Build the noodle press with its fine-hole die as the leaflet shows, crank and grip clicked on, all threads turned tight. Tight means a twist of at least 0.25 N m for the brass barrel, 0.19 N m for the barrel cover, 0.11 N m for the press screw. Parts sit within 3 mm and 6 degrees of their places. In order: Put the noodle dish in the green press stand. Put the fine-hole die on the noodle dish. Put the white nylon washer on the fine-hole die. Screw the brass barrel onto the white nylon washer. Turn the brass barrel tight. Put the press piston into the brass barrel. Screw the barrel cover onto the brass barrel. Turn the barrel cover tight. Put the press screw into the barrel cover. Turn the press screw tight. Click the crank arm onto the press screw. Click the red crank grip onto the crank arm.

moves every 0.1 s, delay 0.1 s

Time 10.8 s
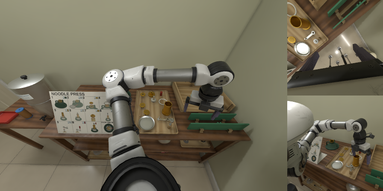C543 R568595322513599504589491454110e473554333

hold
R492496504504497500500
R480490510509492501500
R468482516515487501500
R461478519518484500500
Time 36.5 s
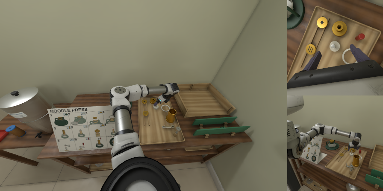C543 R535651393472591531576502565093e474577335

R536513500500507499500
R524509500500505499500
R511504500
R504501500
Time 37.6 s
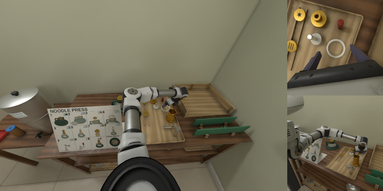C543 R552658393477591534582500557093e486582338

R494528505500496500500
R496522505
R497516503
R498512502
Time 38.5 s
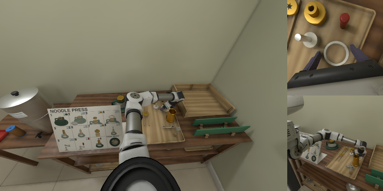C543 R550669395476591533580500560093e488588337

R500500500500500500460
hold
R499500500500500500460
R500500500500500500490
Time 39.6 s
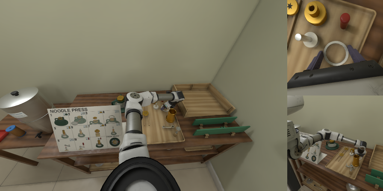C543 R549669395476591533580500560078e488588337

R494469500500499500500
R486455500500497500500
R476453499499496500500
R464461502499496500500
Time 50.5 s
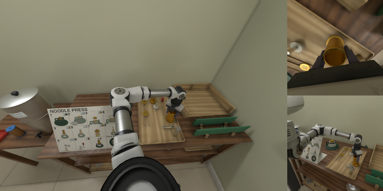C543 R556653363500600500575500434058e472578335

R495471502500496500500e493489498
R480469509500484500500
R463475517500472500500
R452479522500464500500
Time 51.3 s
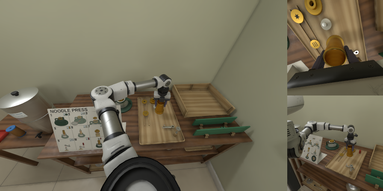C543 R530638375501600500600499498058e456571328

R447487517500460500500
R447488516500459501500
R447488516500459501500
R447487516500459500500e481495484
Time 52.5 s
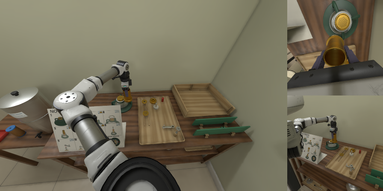C543 R465625395501600500484500599058e435564311

R458500522500463501500
R470504520500472501500
R482505515500481500500
R493502508500491500500
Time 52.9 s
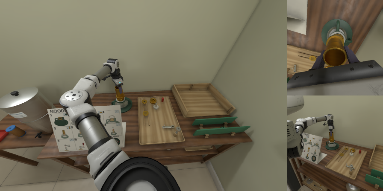C543 R449626404501600499439501579058e439565315

hold
hold
R501498500
hold
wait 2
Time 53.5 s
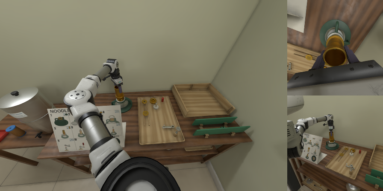C543 R448626405501600500437501578058e440565315

R500505500
R500511500501500501500
R500513500
R501509500
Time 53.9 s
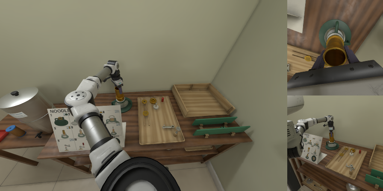C543 R448631405500600500437499578058e439567315

R501506500
R500505500500504500500
R500502500500523500500
R500502500500544501500
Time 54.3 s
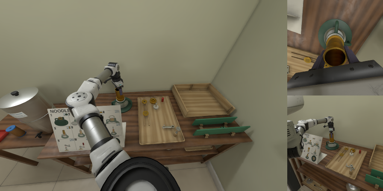C543 R449633405500600500441500580058e440568316

R500502500500556501500
R500502500500558501500
R500502500500558501500
R500502500500558500500
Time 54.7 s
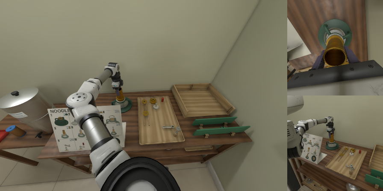C543 R449633405500600500523500597058e439569316

R500502501500558500500
R500502501500558500500
R500502501500558501500
R500502501500559501500
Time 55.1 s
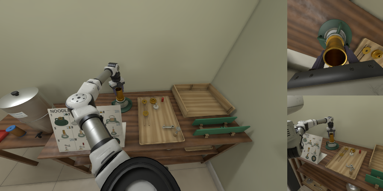C543 R448633405500600500581500558058e439570316

R501502501500559501500
R501502502500558501500
R501502502500558501500
R501502502500559501500
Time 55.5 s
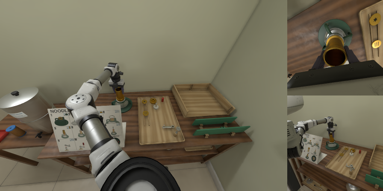C543 R448633405500600500595500470058e439571315

R502502501500559501500
R502502501500558501500
R502502501500558501500
R502502501500559501500
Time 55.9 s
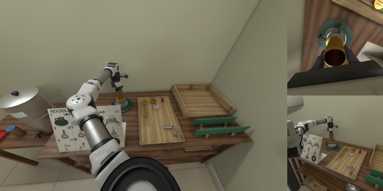C543 R448633405501600500543500410058e439571315

R502502501500559501500
R503502501500559501500
R503502500500558501500
R503502500500558501500
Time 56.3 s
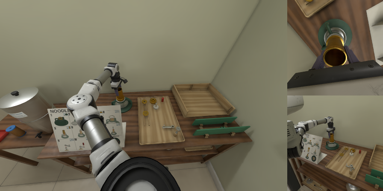C543 R448633405500600500472500404058e439571316

R503502500500559500500
R503502500500559500500
R502502499500559500500
R502502499500555500500
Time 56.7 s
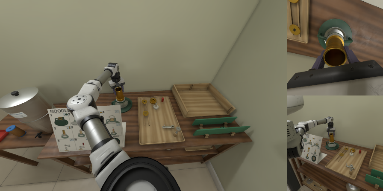C543 R448633405500600501411500455058e439572316

R502502499500536501500
hold
hold
hold
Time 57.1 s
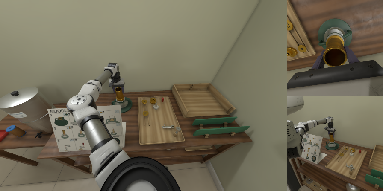C543 R448633405500600501400500495058e439572315

R502504499500500501510
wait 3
R501503499
R499500500500500500500
R499499500500488500500
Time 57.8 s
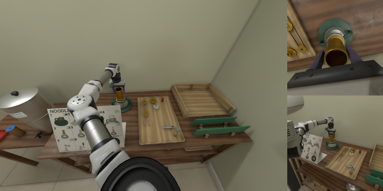C543 R449634405500600501400500495068e439572315

R500500500500467500500
R500500500500451500500
R500500500500444500500
R500499500500443500500
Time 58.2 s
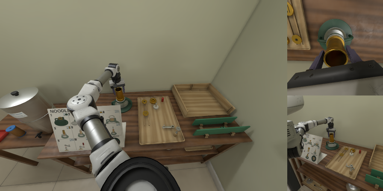C543 R449634405500600500409500458068e439572315

R500499500500444500500
R500500500501444500500e499503500
R500500500501444500500
R500500500501444499500
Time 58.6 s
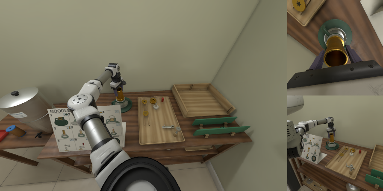C543 R449634405499600500477500403068e439572316

R500499500500444499500
R500500500500443500500
R500500500500443500500
R500500500501444500500
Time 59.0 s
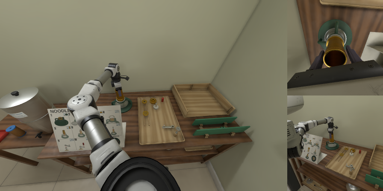C543 R449634405500600500545500411068e439572316

R499499500501444500500
R499499500500444500500
R500499500500444500500
R500500500500444500500
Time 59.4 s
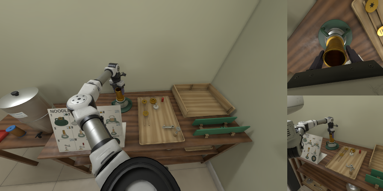C543 R448634405500600500598500479068e439571316

R500500500501444500500
R500499501501444500500
R500499500501444500500
R500500500500443499500
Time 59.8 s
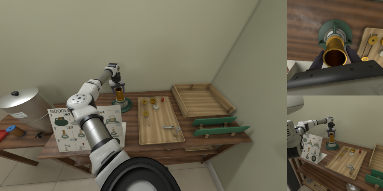C543 R448633405500600500584500555068e439570316

R500500500500443499500
R500500500500444500500
R500500500500444500500
R500500500500444500500
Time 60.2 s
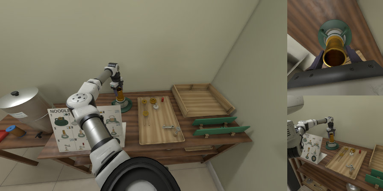C543 R448633405500600500519500598068e439569316

R500499500500444500500
R500499500500444500500
R500499500501444500500
R500500500501455500500
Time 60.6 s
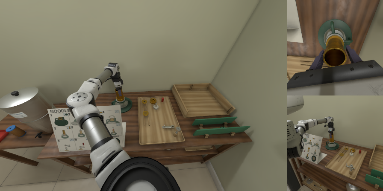C543 R448633405500600500443500582068e440568316

R500500500500476500500
hold
hold
R500500500500501500486
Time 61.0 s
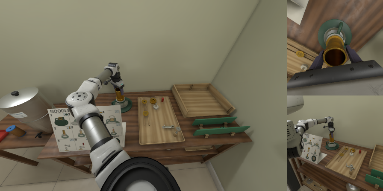C543 R448633405500600500420500561068e440568316

hold
hold
hold
hold
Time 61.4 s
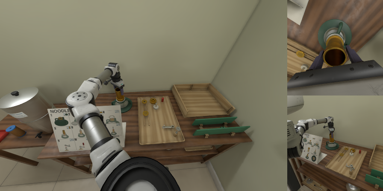C543 R448633405500600500421500561058e440568316

hold
hold
R500500500500500500495
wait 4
R500501500
hold
hold
R500501500500522500500
R500501500500544500500
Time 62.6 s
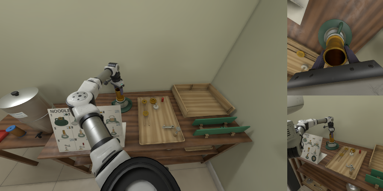C543 R448633405500600500422500563058e440568316

R499501500500555501500
R499501500500556501500
R499501500500556500500
R499501500500556500500
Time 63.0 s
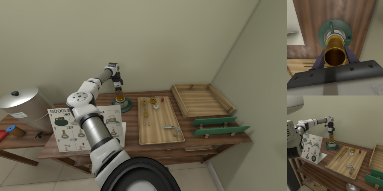C543 R448633405500600500488500599058e439569316

R499501501500556500500
R499501501500557500500
R499501501500557500500
R499501501500556500500
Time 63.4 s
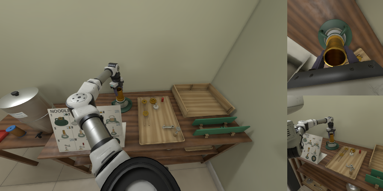C543 R448633405500600500563500578058e439570316

R500501501500556501500
R500501501500556501500
R500501501500557501500
R500501501500557501500
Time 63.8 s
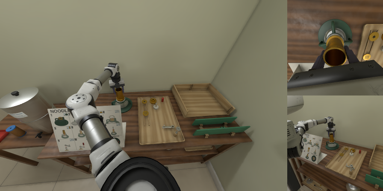C543 R448633405500600500600500510058e439570315

R500501501500556501500
R500501501500556501500
R500501501500556501500
R501501501500557501500
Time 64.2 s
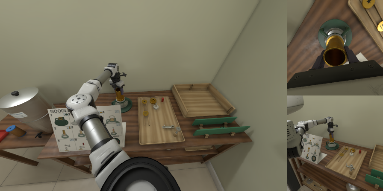C543 R448633405501600500576500435058e439571315

R501501501500557501500
R501501501500556501500
R501501501500556501500
R501501501500557500500
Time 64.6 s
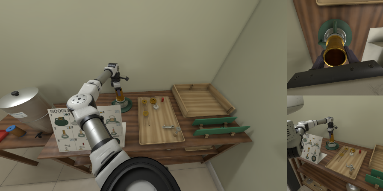C543 R448633405500600500517500401058e439571316

R501501500500557500500
R501501500500556500500
R501501500500556500500
R501501500500556500500
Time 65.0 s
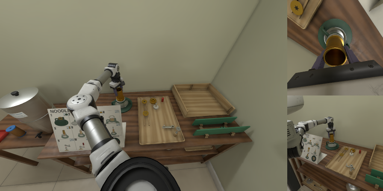C543 R448634405500600500433500425058e439572315

R501501500499557500500
R501501500499553500500
R501501500500534500500
R500501499500514501500
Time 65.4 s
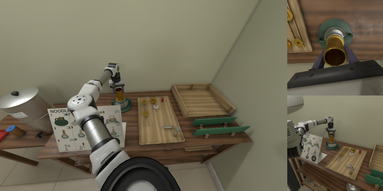C543 R448634405500600500400500491058e439572316

hold
hold
R500501500500499501510
hold
hold
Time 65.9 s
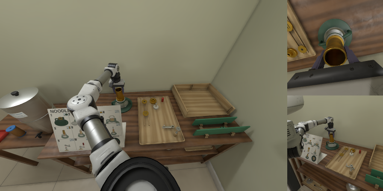C543 R448634405500600500400500497058e439572316

hold
hold
R500500500500500500500
R500500500500497500500
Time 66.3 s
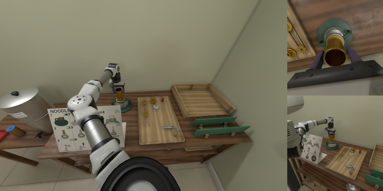C543 R448634405500600500400500496068e439572316

R500500500500478500500
R500500500500457500500
R500500500500446500500e500504499
R500500500500444500500
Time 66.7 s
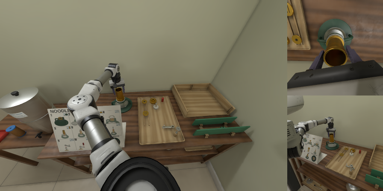C543 R448634405500600500409500458068e439572316

R500500500500444500500
R500500500501443500500
R500500500501443500500
R499500500501443500500
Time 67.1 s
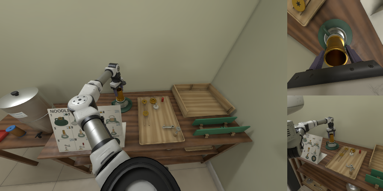C543 R448634405500600500467500406068e439573316

R500500500500444499500
R500500500500444499500
R500500500500444500500
R500500500501444500500
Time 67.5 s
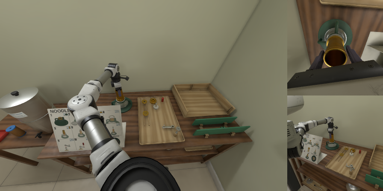C543 R448634405500600500544500410068e439572316

R500500500501443500500
R500500500500443500500
R500500500500444500500
R500500500500444500500
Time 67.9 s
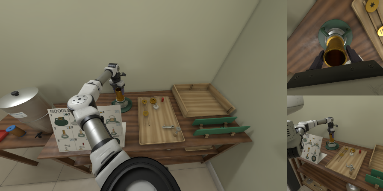C543 R448634405500600500595500469068e439572316

R500499500501443500500
R500499500501443500500
R500500500501444500500
R500500500500444499500
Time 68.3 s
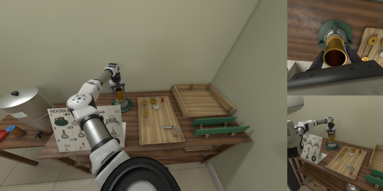C543 R448634405500600500588500547068e439571316

R500500500500444499500
R500500500500443500500
R500500500500443500500
R500500500500444500500
